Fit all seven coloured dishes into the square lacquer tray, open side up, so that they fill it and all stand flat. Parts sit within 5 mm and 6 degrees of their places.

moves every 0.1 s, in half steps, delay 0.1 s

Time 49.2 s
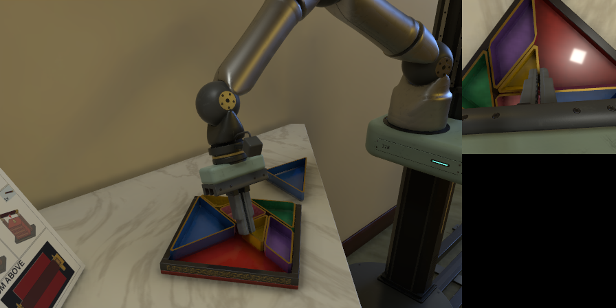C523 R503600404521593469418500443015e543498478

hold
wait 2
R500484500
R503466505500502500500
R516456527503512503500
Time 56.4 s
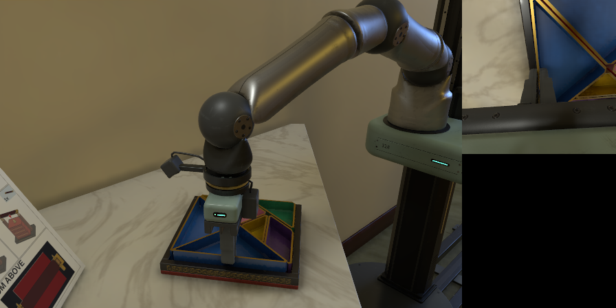C523 R494599384500600500518500598002e561516440

hold
hold
hold
R500502500500500500513
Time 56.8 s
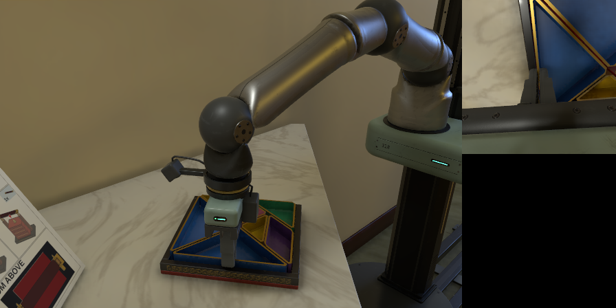C523 R494600384500600500518500598002e561516440

hold
hold
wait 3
R500486500
R502472500
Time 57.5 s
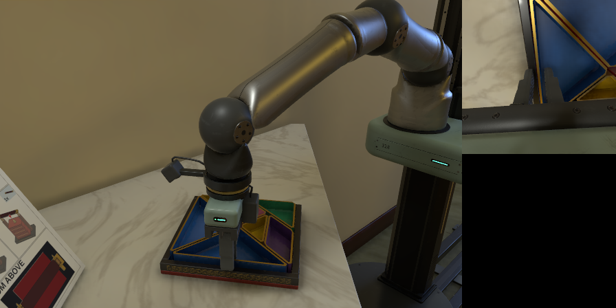C523 R494601384500600500518500598015e561516440

R505452503
R511434507500500500530
R520418517
R535410527500500498540
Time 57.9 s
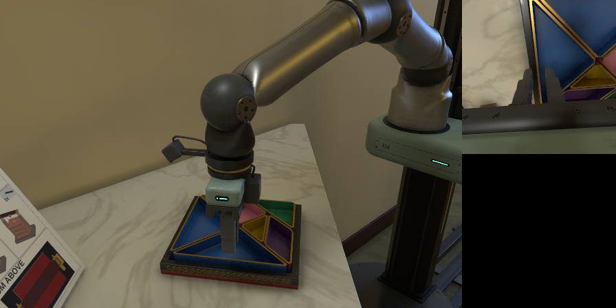C523 R496590385500600500518500598033e563510442

R542408531500500498535
R543412533502500500537
R543418533
R542426531500500500500
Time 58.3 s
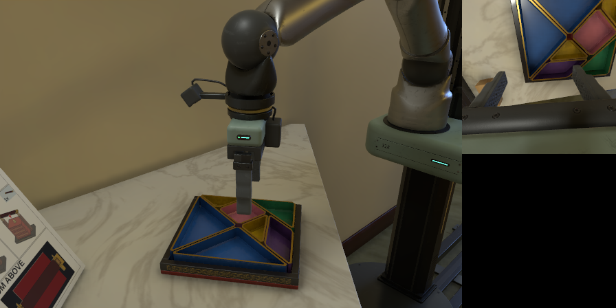C523 R504571392500600500518500598109e572491448

R533442526
R522460518
R514476510
R509484506
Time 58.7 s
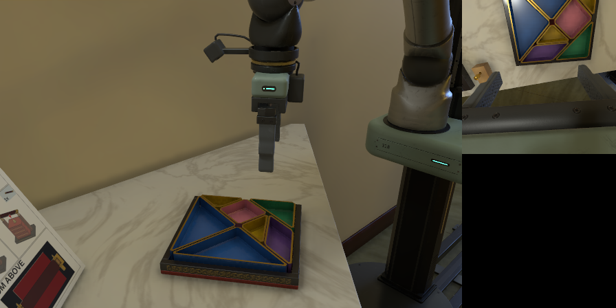C523 R511558397499600500518500598110e579480454

hold
hold
R500500500
hold
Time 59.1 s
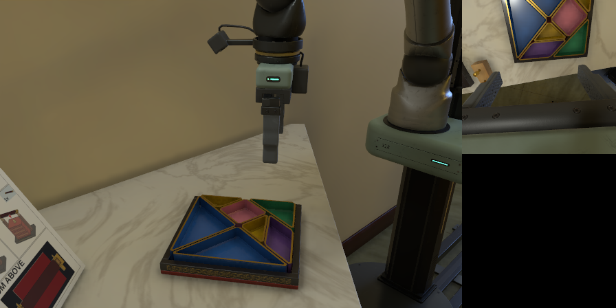C523 R512556398500600500518500598110e580478455

hold
hold
hold
hold
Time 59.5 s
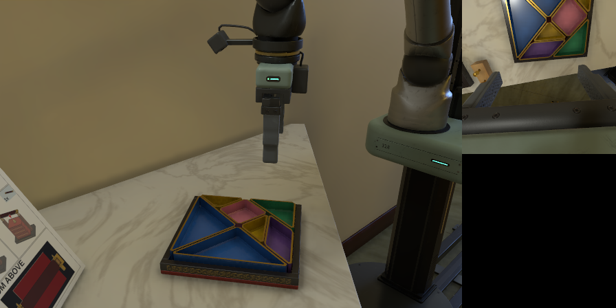C523 R512555398500600500518500598110e580478455

hold
hold
hold
hold
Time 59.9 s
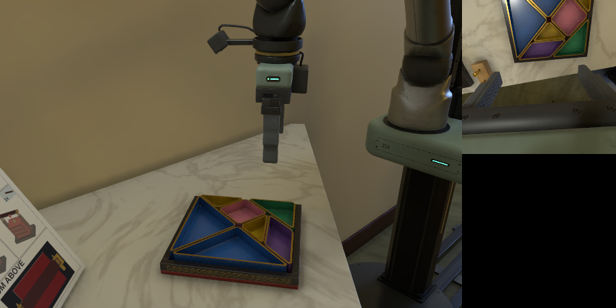C523 R512555398500600500518500598110e580478455

done
